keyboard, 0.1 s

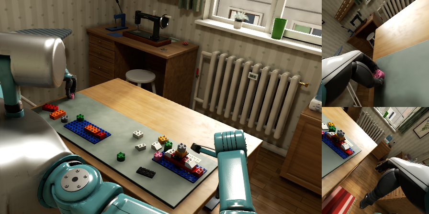R 249 588 676, 0 100 0, 61 0 79, 96, tips 15 -12 123, 21 106 124, 4 106 125. L -391 716 1412, 0 100 0, -17 0 -99, 26, tips 15 -26 125, 21 -67 126, 4 -68 125. Camera 750, 4 47 88, 100 -9 0

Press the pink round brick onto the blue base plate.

L> x16 thumb -1 -2 1 index 0 1 0
